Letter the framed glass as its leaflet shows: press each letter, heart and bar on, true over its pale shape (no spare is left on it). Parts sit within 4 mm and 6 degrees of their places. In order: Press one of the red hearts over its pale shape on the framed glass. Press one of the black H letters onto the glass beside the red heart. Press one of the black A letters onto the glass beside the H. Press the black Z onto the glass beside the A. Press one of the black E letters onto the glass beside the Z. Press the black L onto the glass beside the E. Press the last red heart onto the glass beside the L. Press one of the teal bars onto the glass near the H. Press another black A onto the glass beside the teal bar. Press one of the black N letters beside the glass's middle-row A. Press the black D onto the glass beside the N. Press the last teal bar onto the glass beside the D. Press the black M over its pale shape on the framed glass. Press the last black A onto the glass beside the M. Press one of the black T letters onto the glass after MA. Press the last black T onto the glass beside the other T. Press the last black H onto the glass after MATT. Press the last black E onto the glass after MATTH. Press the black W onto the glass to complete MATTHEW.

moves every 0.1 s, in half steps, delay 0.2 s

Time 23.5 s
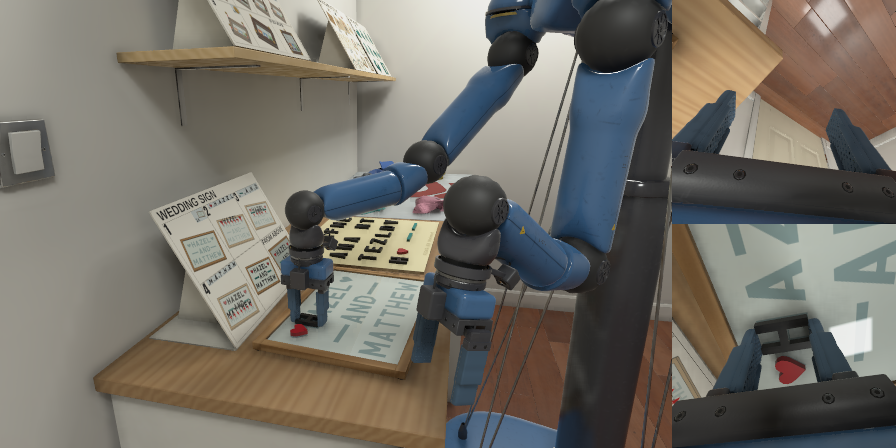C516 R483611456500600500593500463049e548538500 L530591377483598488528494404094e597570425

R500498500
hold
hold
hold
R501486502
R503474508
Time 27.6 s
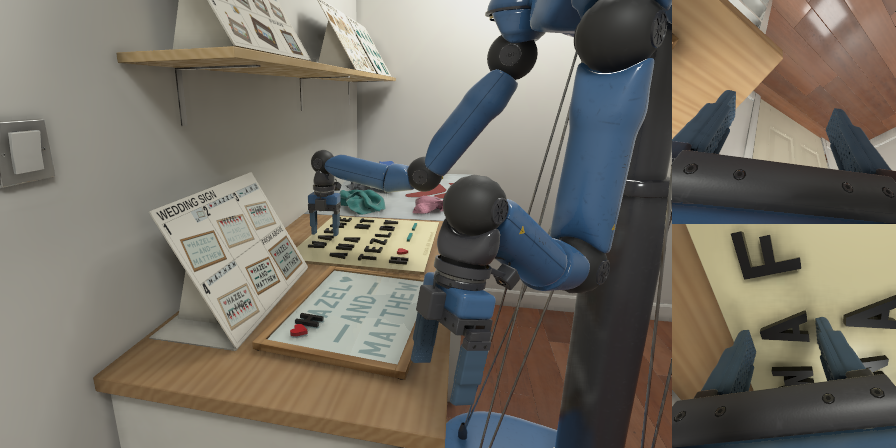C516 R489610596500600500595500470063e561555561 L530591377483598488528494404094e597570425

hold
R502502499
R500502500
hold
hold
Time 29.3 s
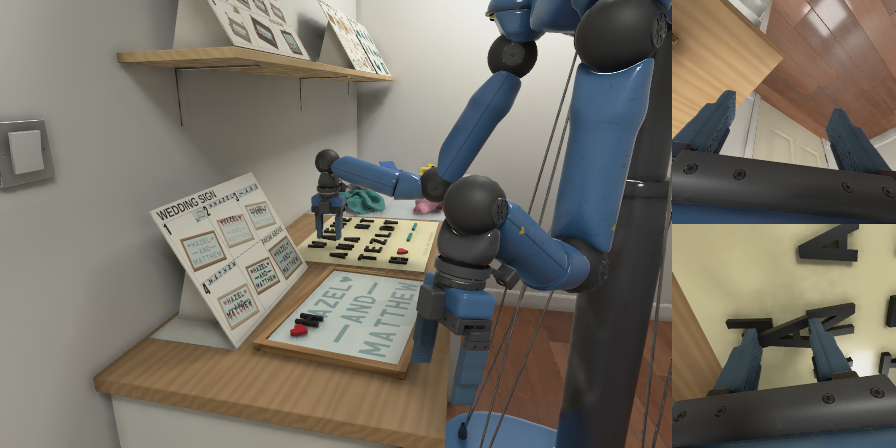C516 R493606574500600501595501469049e569562550 L530591377483598488528494404094e597570425

R505500393
R500500392500502500500
R498500391500502500500
R498500391
R493500391498502501500
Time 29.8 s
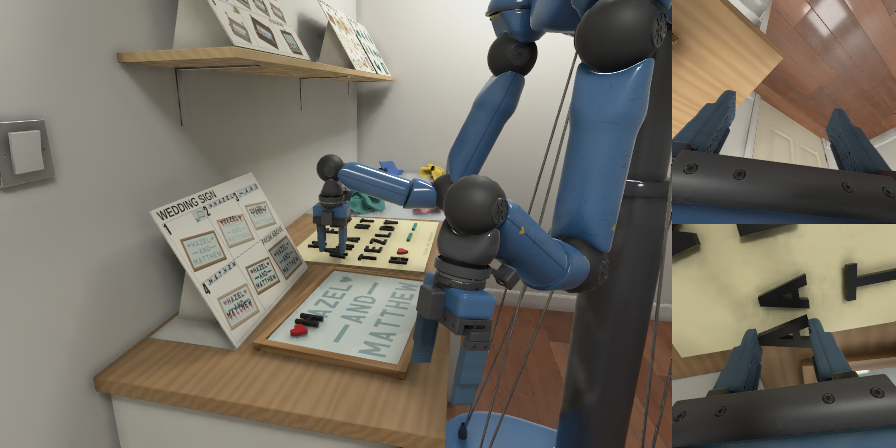C516 R495606544500600501595500468049e573564540 L530591377483598488528493404094e597570425

R492500391
R488498392498502501500
R488498392
R488500392
R485500391500502500500
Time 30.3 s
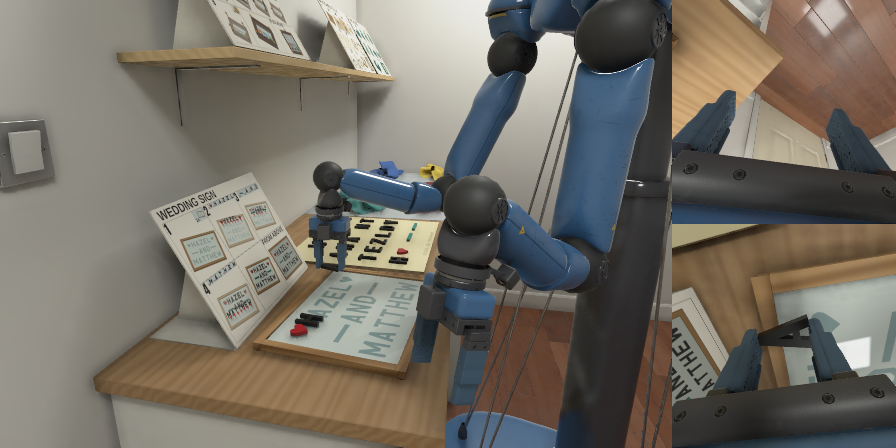C516 R493606513500600501594500466049e570563530 L530591377483598488528493404094e597570425

R483498392
R482498394
R484502400498502501500
R485506410
R489508434
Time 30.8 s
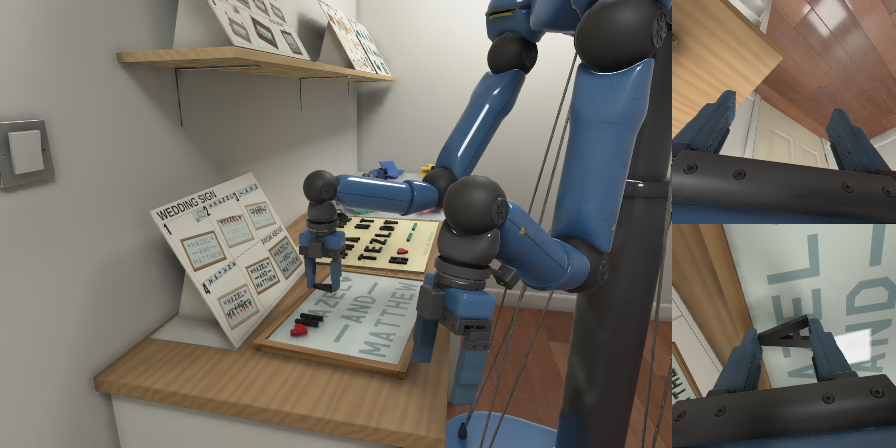C516 R489606483500600501594500465049e561555517 L530591377483598488528493404094e597570425

R493506458
R496504480
R498500494
hold
hold
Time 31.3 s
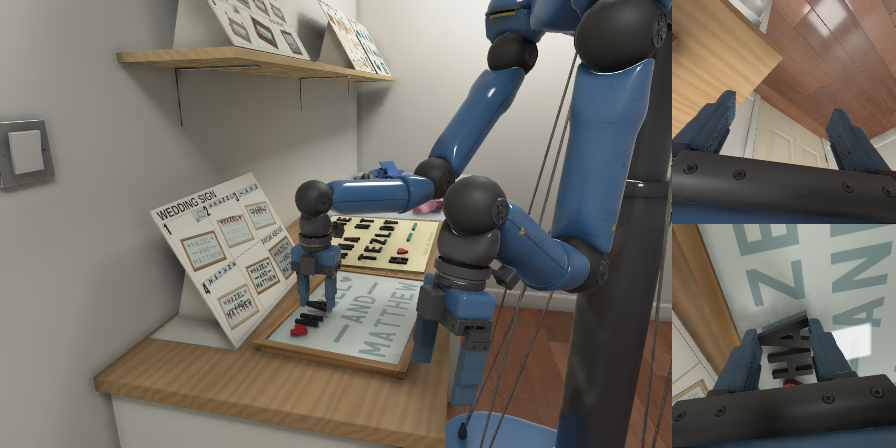C516 R487608467500600501593500464049e555548508 L530591377483598488528494404094e597570425

R503508501
R504516501
R503518501
R500514500
hold
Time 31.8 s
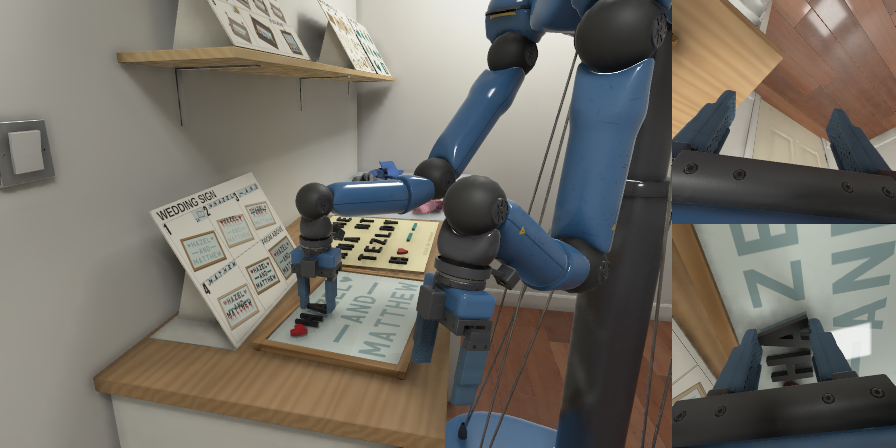C516 R487610467500600500593500464049e556549508 L530591377483598488528494404094e597570425

hold
R500504500
R500500500500502500514
hold
R500500500500500500500
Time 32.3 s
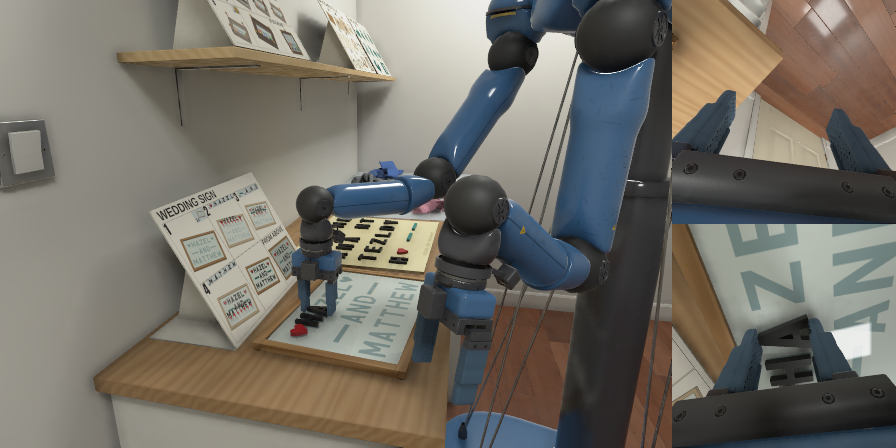C516 R487611467500600500593500464049e556548508 L530591377483598488528494404094e597570425

hold
hold
hold
hold
R500498500
hold
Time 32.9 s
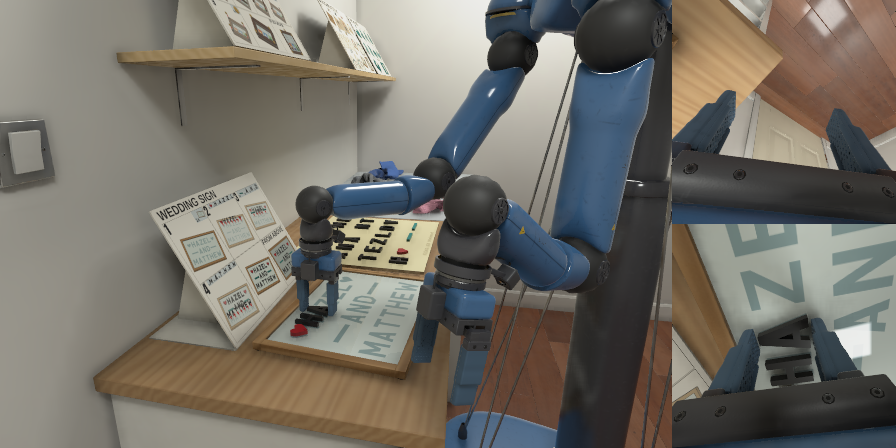C516 R487611467500600500593500464062e556548508 L530591377483598488528494404094e597570425

hold
hold
R501488502
R503476508
R509476522
R516484541
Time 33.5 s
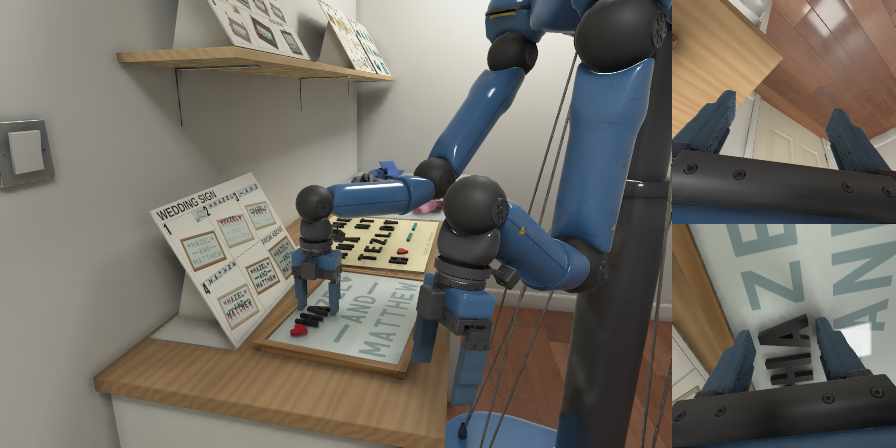C516 R487610467500600500593500464063e556549508 L530591377483598488528494404094e597570425

R526492565
R532498584500498500500
R536500596
R538500597500498500500
R538502597
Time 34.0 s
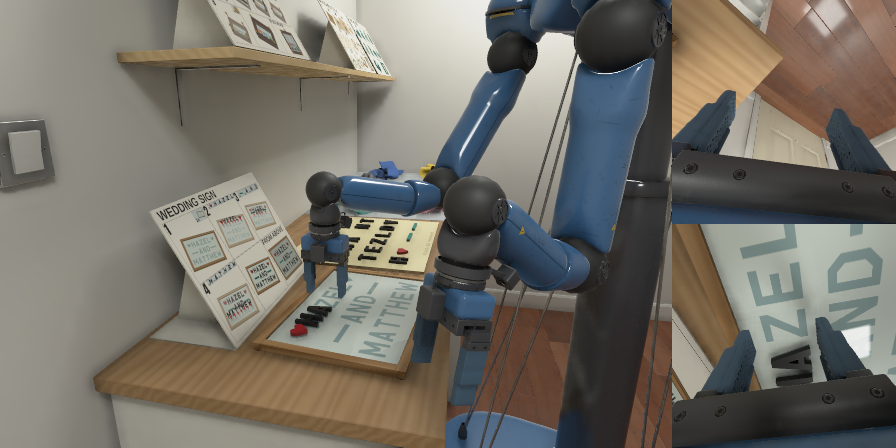C516 R492606481500600500593500464063e564557517 L530591377483598489528494404094e597570425

R538502597
R539500599502498499500
R537500599
R537500599
R536502598501498497500
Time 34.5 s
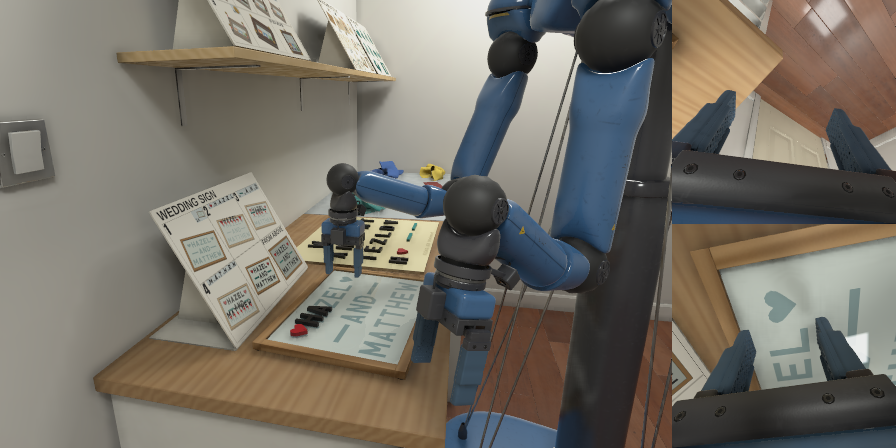C516 R503606508499600500594501466063e578566530 L530591377483598488528494404094e597570425

R538502597
R538500597500498500500
R538500597
R537500599
R537500599502498499500
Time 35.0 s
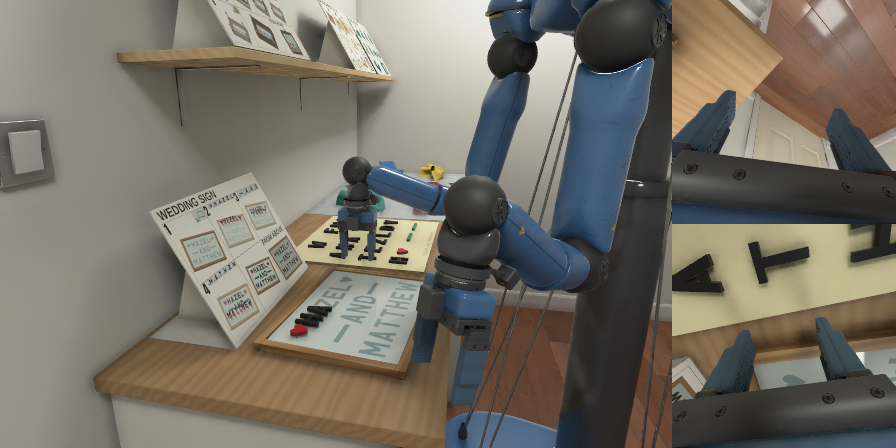C516 R513606535500600499594500467063e590569538 L530591377483598488528494404094e597570425

R537500599
R536502598
R536502598502498499500
R535504594
R532506584
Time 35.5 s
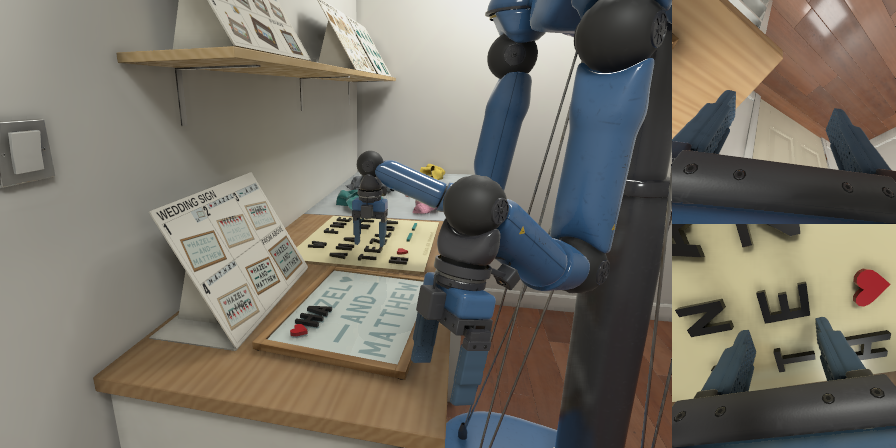C516 R524606562500600499595500468063e597570541 L530591377483598488528494404094e597570425

R523508564
R514506542
R507504521
hold
hold
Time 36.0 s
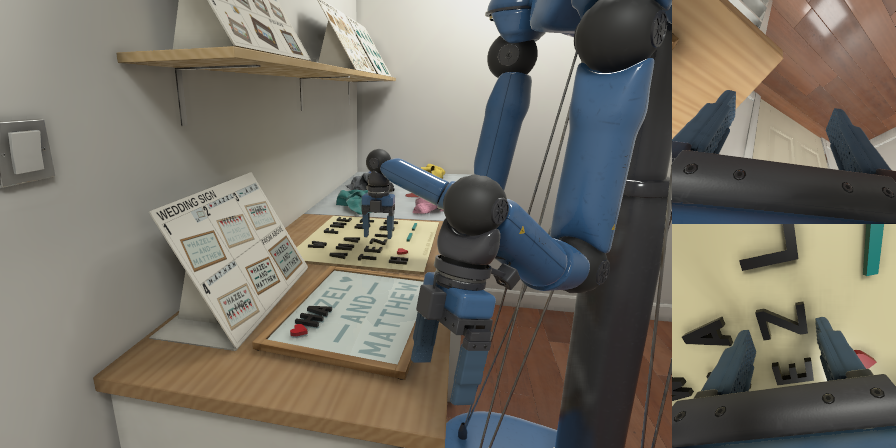C516 R531608582500600499595500469063e598570544 L530591377483598488528494404094e597570425

hold
hold
R498510501
R496520501500498500500
R498520501
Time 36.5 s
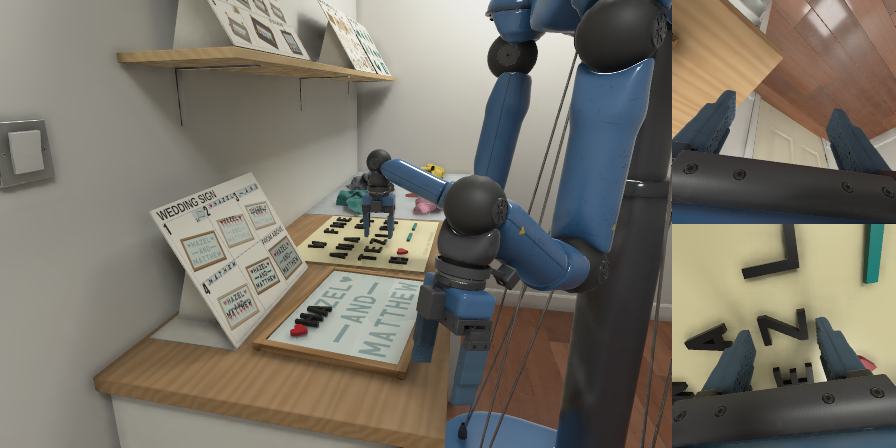C516 R531608583500600500595500469063e598570544 L530591377483598488528494404094e597570425

R500512500500500500476
R500506500
R500502500
hold
R498500501
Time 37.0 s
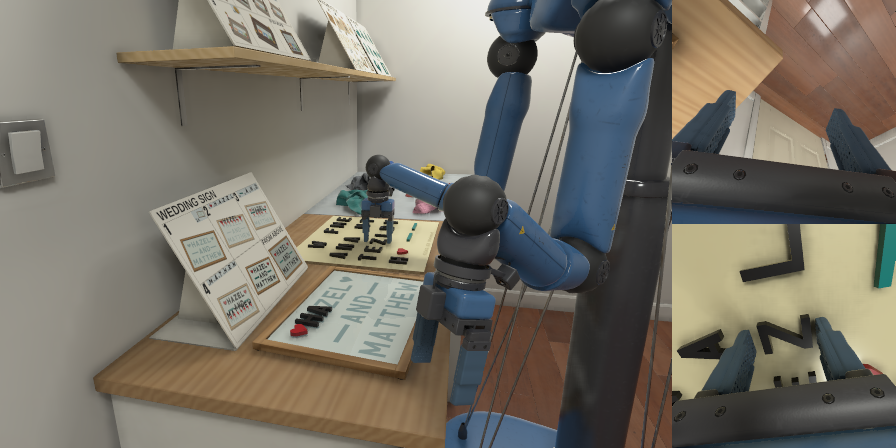C516 R531612583500600500595500470056e598570544 L530591377483598488528494404094e597570425

hold
hold
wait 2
R498488494
R496474489
R492470475
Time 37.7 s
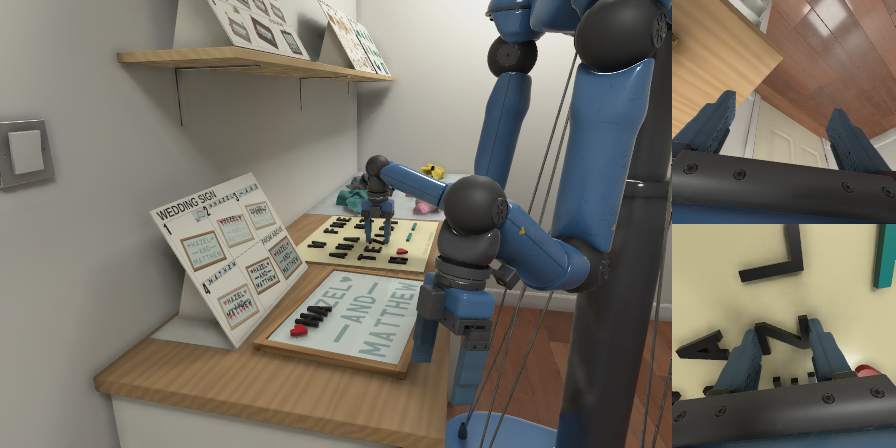C516 R531612583500600500595500470049e598570544 L530591377483598488528494404094e597570425

R484476459
R475486437
R468494416500502500500
R465500406
R464502404
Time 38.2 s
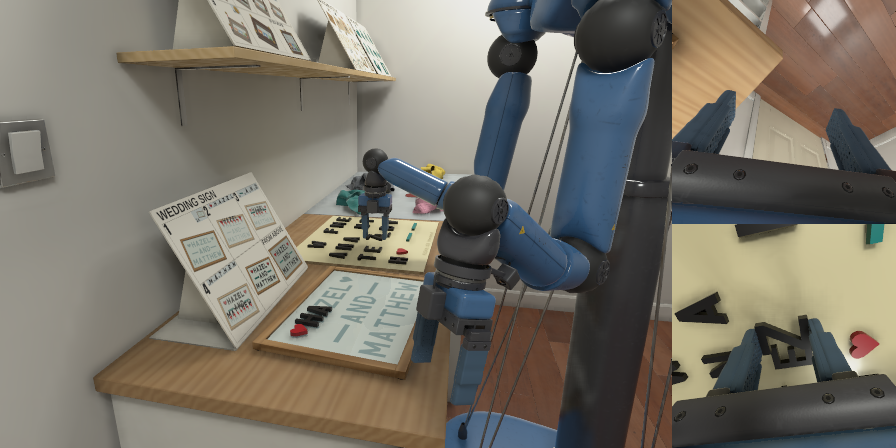C516 R527606573500600500595500470049e597570543 L530591377483598488528494404094e597570425

R464500402498502501500
R464500402
R462500403498502501500
R462500403
R464500402498502501500
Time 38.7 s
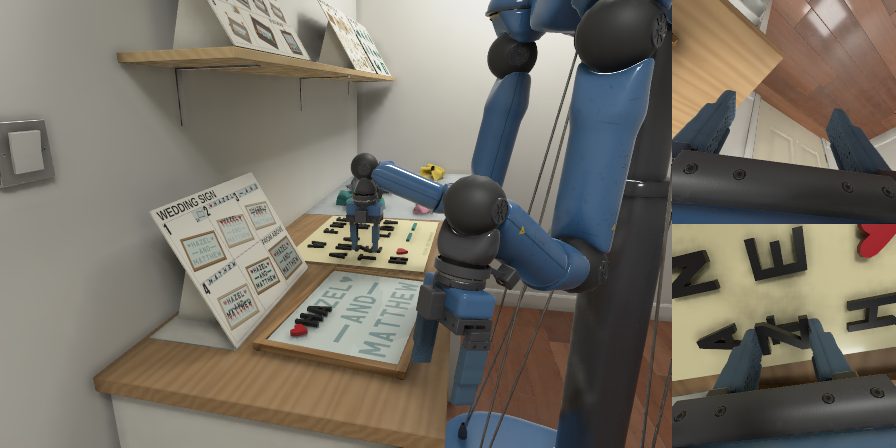C516 R517606546500600501595500468049e594570539 L530591377483598488528493404094e597570425

R464500402
R462500403500502500500
R462500403
R462498403498502501500
R462498403
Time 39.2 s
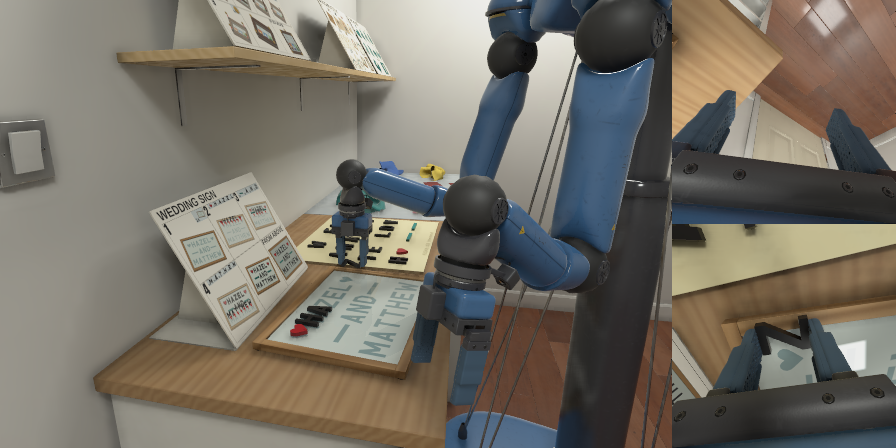C516 R507606519500600501594500466049e583567534 L530591377483598488528493404094e597570425

R462500403498502501500
R464500404
R466502410
R469506418498502501500
R476506439
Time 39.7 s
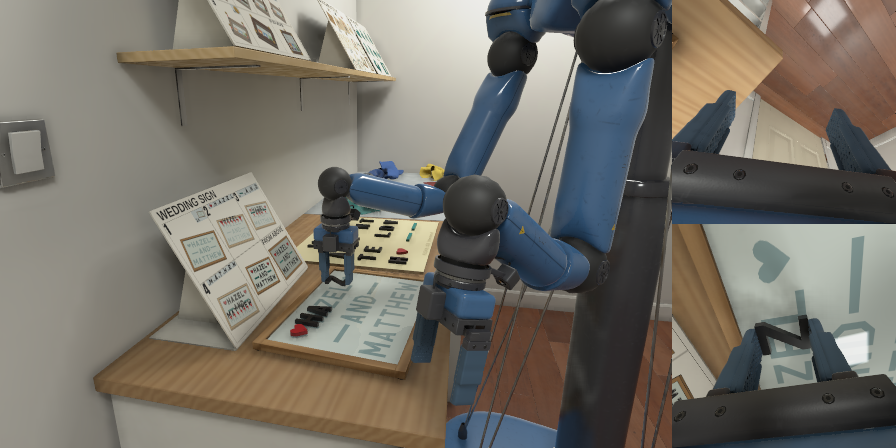C516 R497606492500600501594500465049e569561522 L530591377483598488528493404094e597570425

R485506461
R492504482
hold
hold
hold
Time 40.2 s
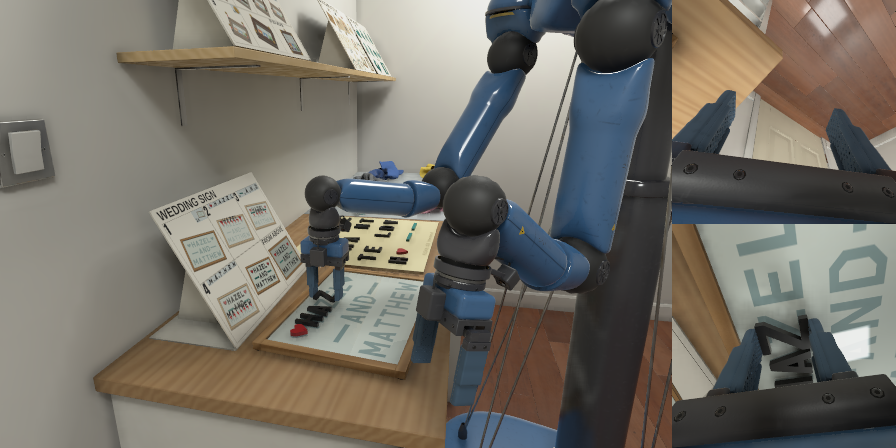C516 R491608478500600500593500464049e562555514 L530591377483598488528494404094e597570425

R501510502
R501518504
R503518503
R500514500
R500508500
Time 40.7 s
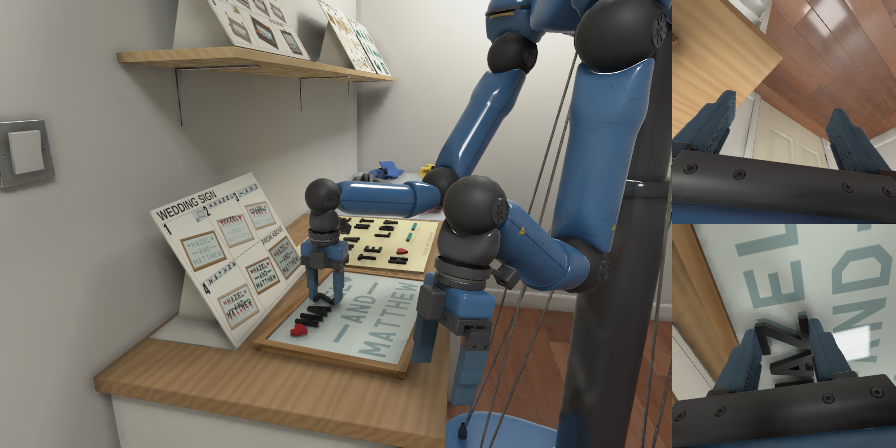C516 R491610478500600500593500464049e562555515 L530591377483598488528494404094e597570425

hold
R500504500
R500502500500502500514
R500500500
hold
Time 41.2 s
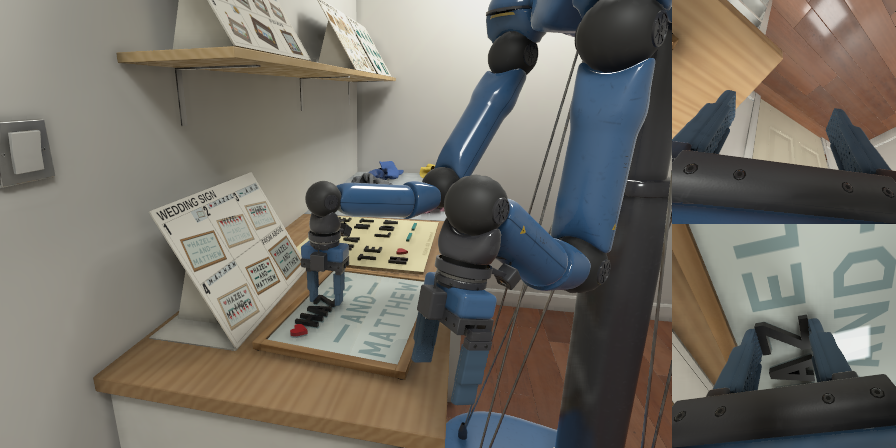C516 R491611478500600500593500464049e562555515 L530591377483598488528494404094e597570425

hold
hold
hold
hold
R501486502
R500474506
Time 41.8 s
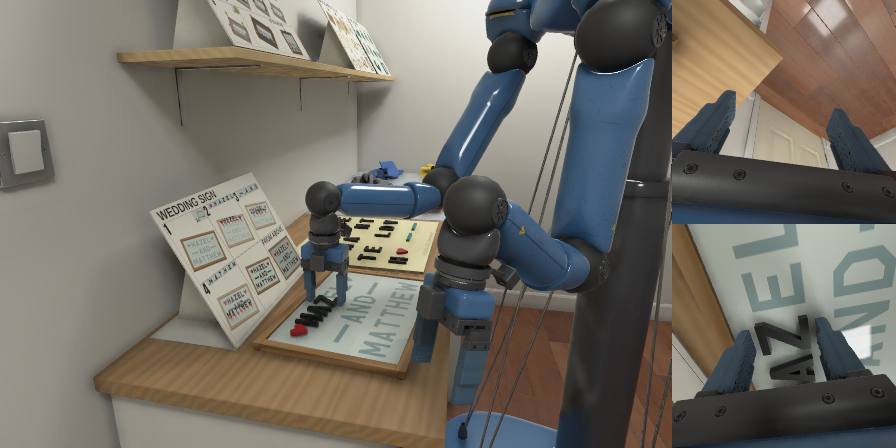C516 R491611478500600500593500463063e562555515 L530591377483598488528494404094e597570425

R503476522
R506484542
R507492571502498499500
R507498592
R508500602
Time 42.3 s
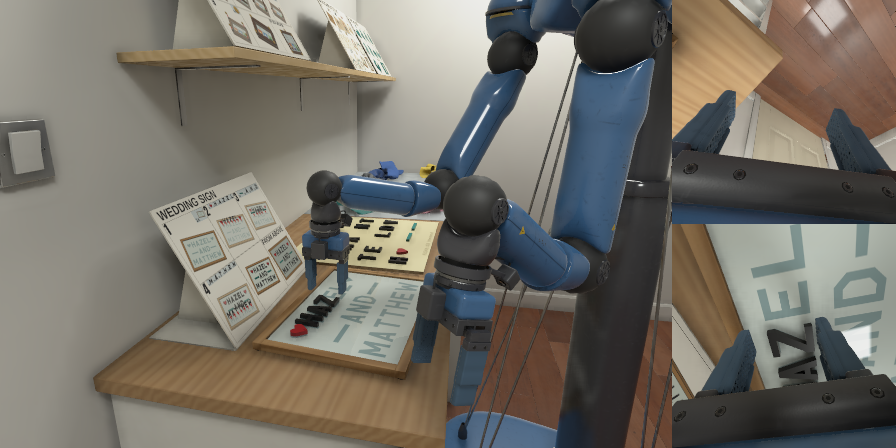C516 R492606485500600500593500464063e563557517 L530591377483598488528494404094e597570425

R509500604
R511500604500498500500
R511500604
R509500604
R509500604
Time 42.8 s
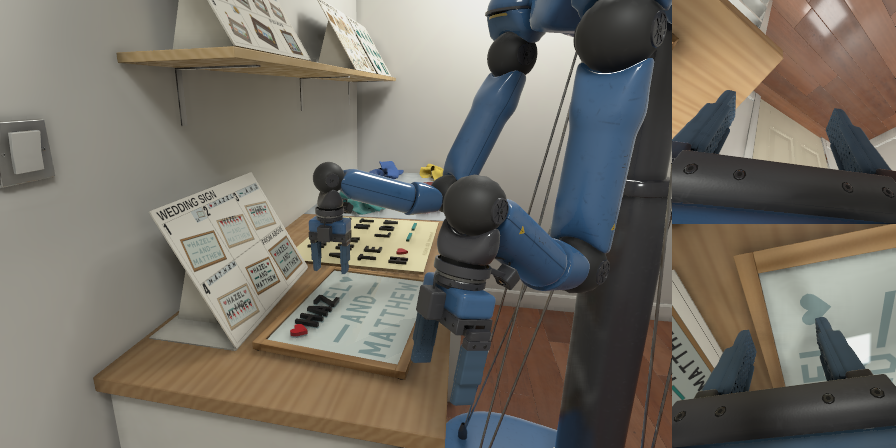C516 R494606514500600500594500465063e570563529 L530591377483598488528494404094e597570425

R508500602
R509500604502498499500
R509500604
R509500604
R509498604
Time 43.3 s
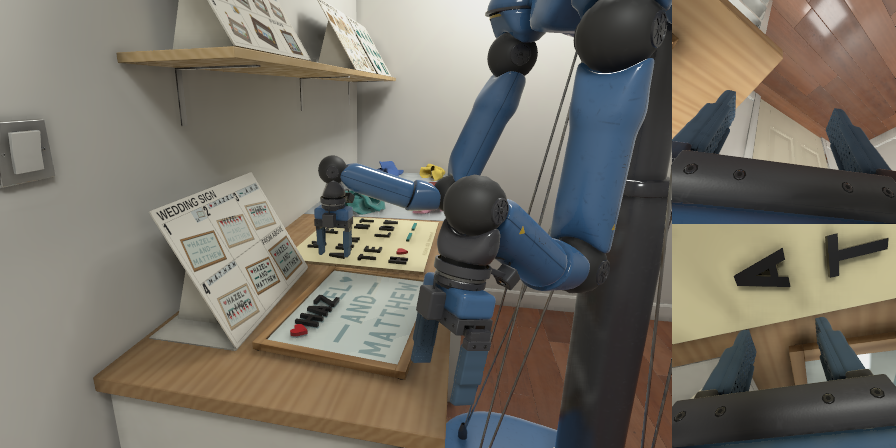C516 R497606543500600500594500466063e575565539 L530591377483598488528494404094e597570425

R509498604501498502500
R509500604
R509500604
R509500604
R509498604502498499500
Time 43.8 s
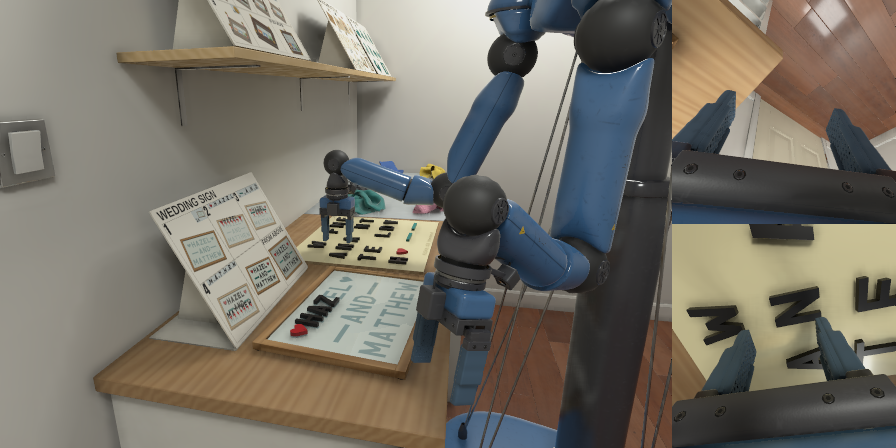C516 R499606572499600500594501467063e575564548 L530591377483598488528494404094e597570425

R509498604
R511500604
R510500602
R509498604
R509498604502498499500
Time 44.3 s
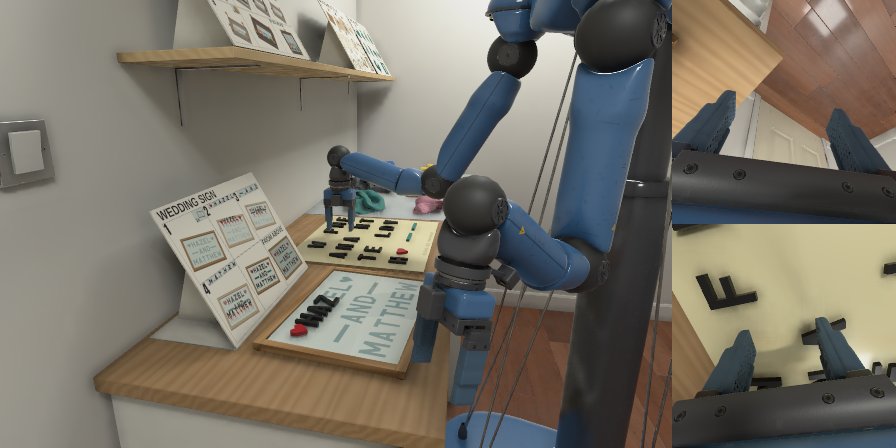C516 R502606601500600500595500468063e570561559 L530591377483598488528494404094e597570425

R509498604
R508498602
R508500602
R509502598
R508504588501498502500
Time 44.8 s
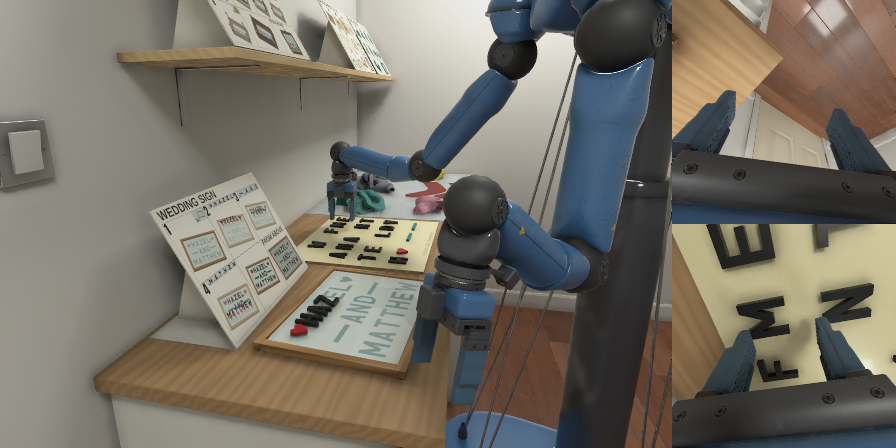C516 R505606630500600500595500469063e565552575 L530591377483598488528494404094e597570425

R505506566
R504506543
R502502520
hold
hold
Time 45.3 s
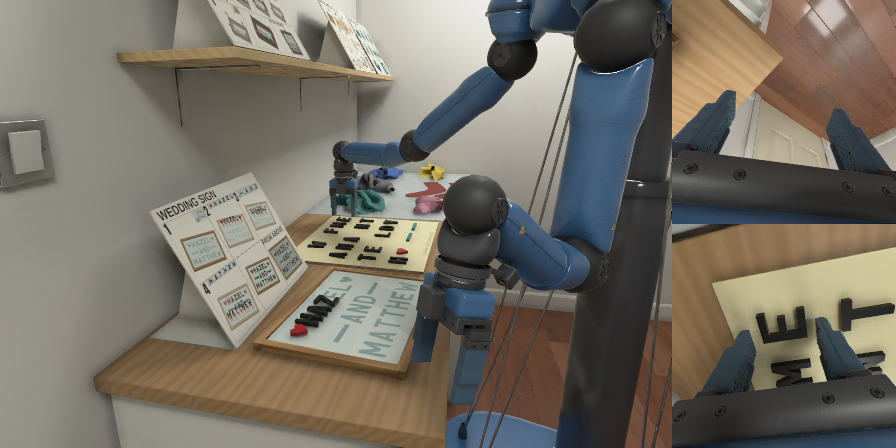C516 R506608649500600500595500470063e560538590 L530591377483598488528494404094e597570425

hold
hold
hold
R498512501499500498500
R496524501
R498520501
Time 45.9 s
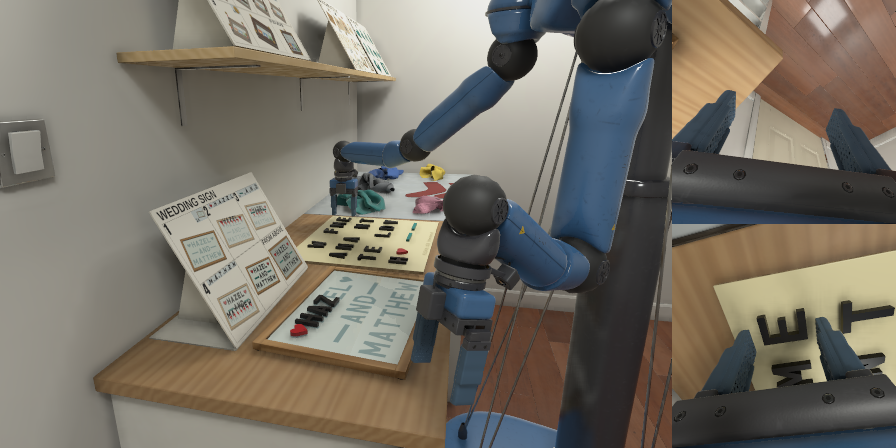C516 R506608649499600500595501470063e560538590 L530591377483598488528494404094e597570425

R498512501500502500476
R500506500
hold
R500500500
R498500501
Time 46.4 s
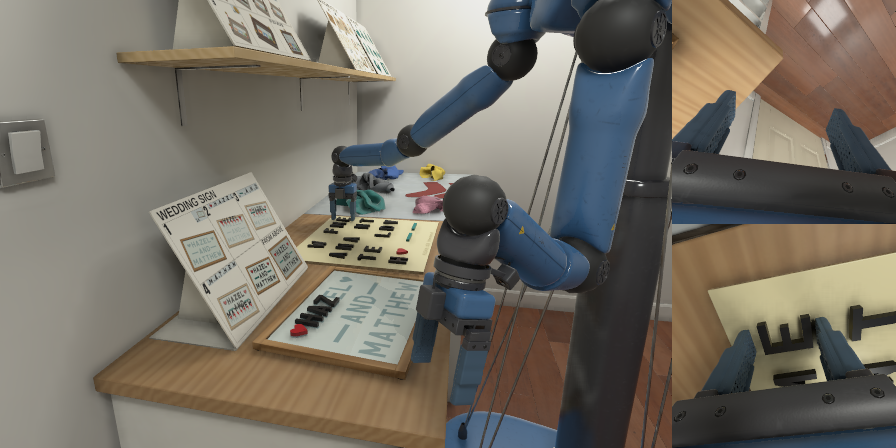C516 R506612649500600500595500469063e558535592 L530591377483598488528494404094e597570425

hold
hold
hold
hold
R501486496
R500474487
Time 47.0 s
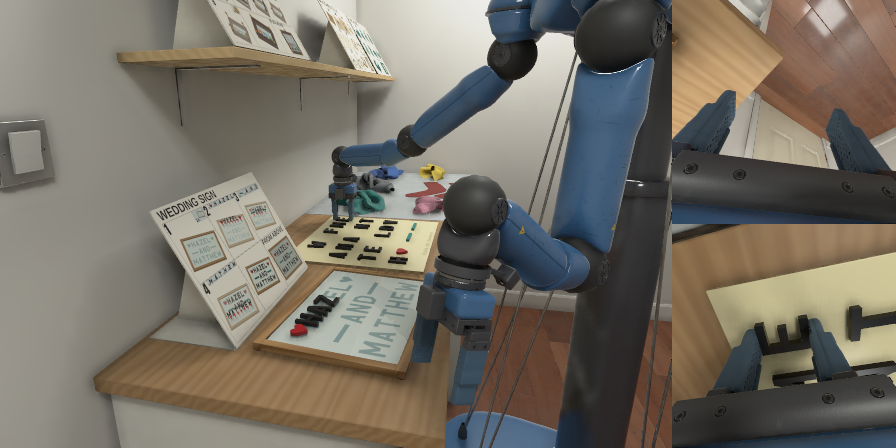C516 R506612649500600500595500469049e558535592 L530591377483598488528494404094e597570425

R499472473
R498474454
R496484430
R493496408
R493502397
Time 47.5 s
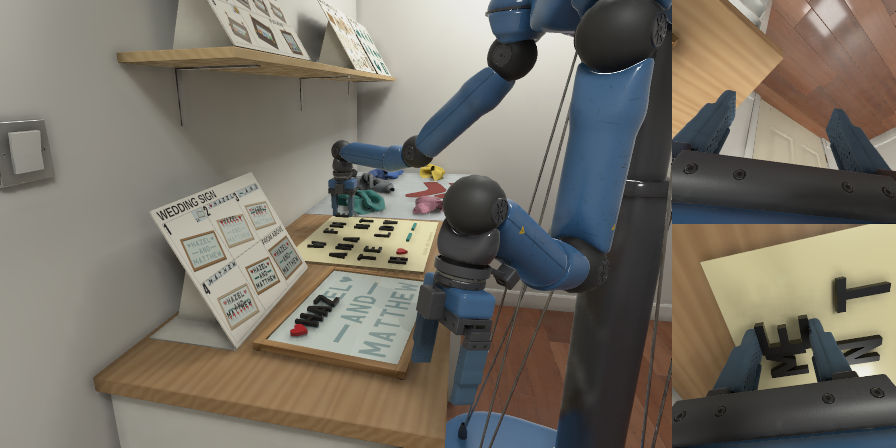C516 R505606641500600500595500469049e561542586 L530591377483598488528494404094e597570425

R493502395500502500500
R492500393
R494500392
R494502392
R493502395497502499500
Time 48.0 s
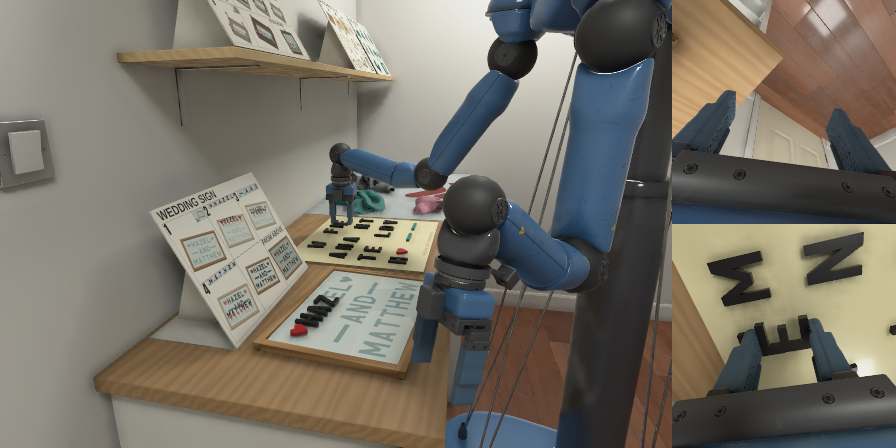C516 R503606613500600501595501468049e567556568 L530591377483598488528493404094e597570425

R493500395
R493500395
R493500395
R493500395500502500500
R493500395
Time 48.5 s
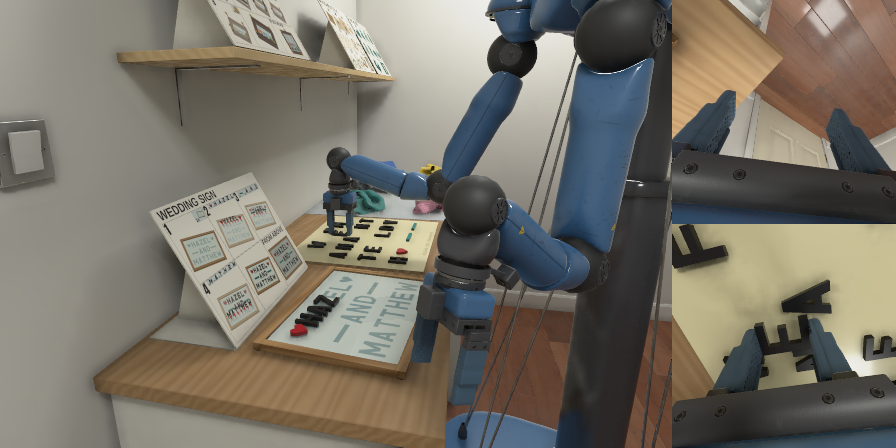C516 R502606584500600501594500467049e573563554 L530591377483598488528493404094e597570425

R493500395
R493500395
R493500395
R493500395498502501500
R493500395
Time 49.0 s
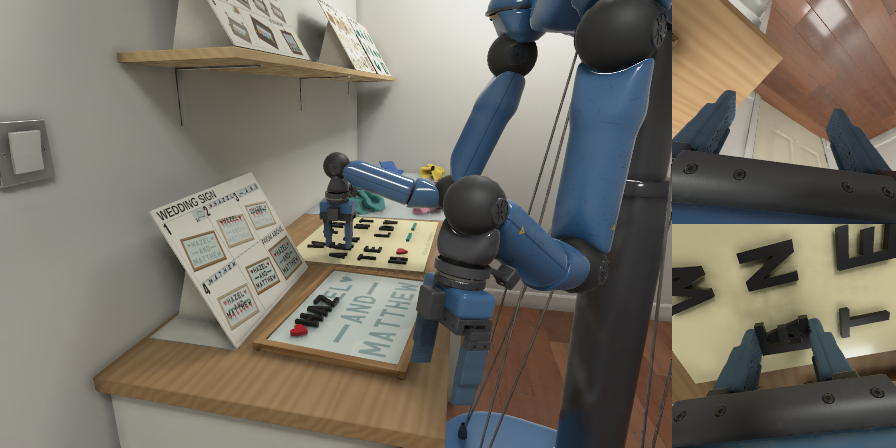C516 R500606554500600501594500466049e576565543 L530591377483598488528494404094e597570425

R493500395
R491498396
R493498395498502501500
R493500397
R493500397
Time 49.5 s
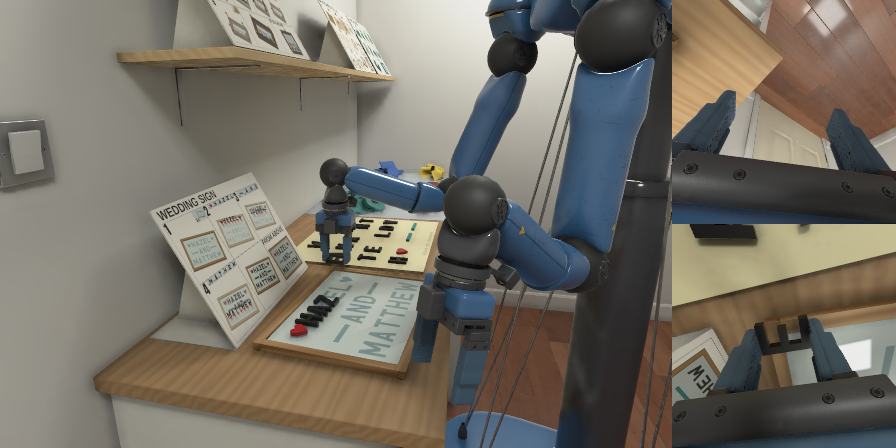C516 R498606525500600501594500465049e575565535 L530591377483598488528494404094e597570425

R493500397499500498500
R493502401
R494506411498502501500
R495508434
R496508457
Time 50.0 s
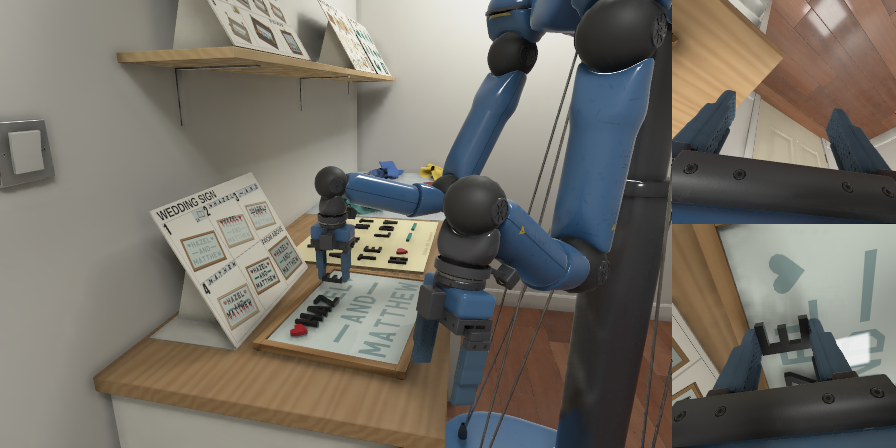C516 R496607497501600501593500464049e570562525 L530591377483598488528494404094e597570425

R500504481
R501500496
hold
hold
R500508500
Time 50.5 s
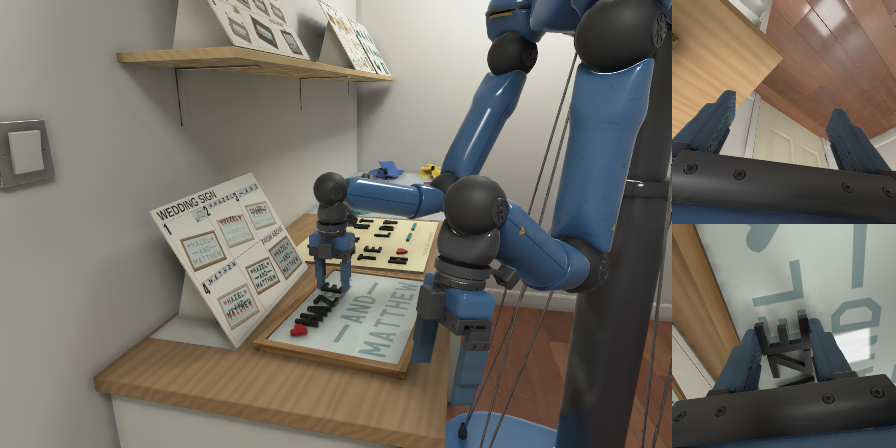C516 R495608488500600500593500463049e568560521 L530591377483598488528494404094e597570425

R500516500
R500518500
R500514500
R500508500
hold
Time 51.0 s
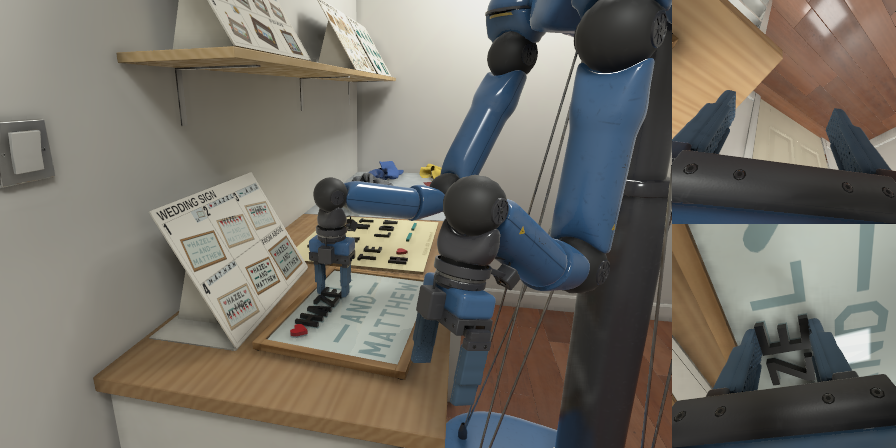C516 R495611488500600500593500463049e568560521 L530591377483598488528494404094e597570425

R500504500
R500502500500500500514
R500500500
hold
hold
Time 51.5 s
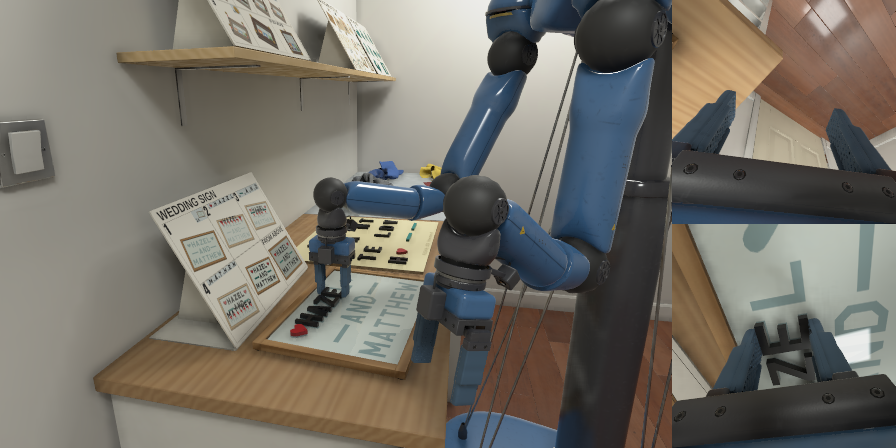C516 R495611488501600500593500463049e568560521 L530591377483598488528494404094e597570425

hold
hold
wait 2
R501486502
R504474507
R509476522
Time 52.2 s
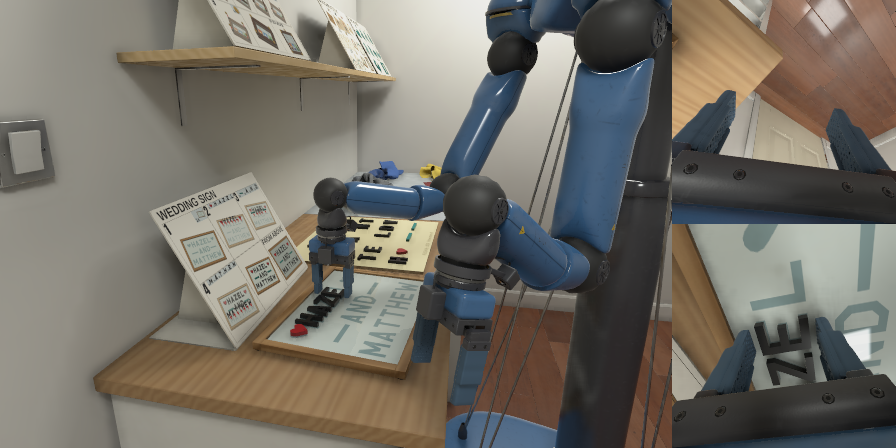C516 R495611488500600500593500463063e568560521 L530591377483598488528494404094e597570425

R516482543
R525490570
R534498590500498500500
R539500599
R538500603502498499500
